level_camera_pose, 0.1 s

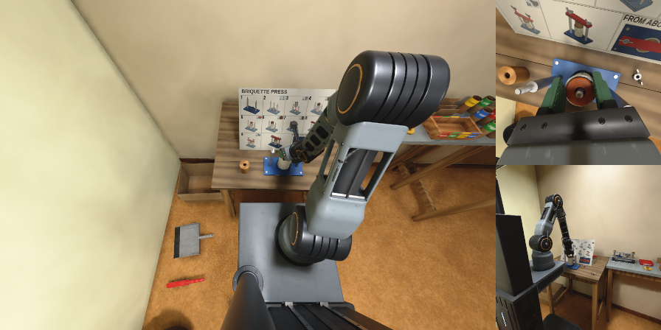R 171 646 411, -18 85 50, 94 -1 35, 46. Base. Head 0 62. Camera 1593, 0 88 47, 100 0 0
R543662353482585550594499535046 B500500500 E500500

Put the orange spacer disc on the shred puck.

R543662353482585550594499535059 E500499
